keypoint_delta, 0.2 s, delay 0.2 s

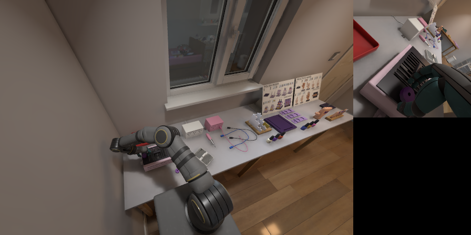R -214 726 388, -1 100 1, 96 0 28, 40, tips 13 13 104, 20 66 105, 6 66 106. Base. Camera 818, 0 70 72, 100 0 0

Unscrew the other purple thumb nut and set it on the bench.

R500500499521500552481501447t500505500i500496500m500494499 B500500500
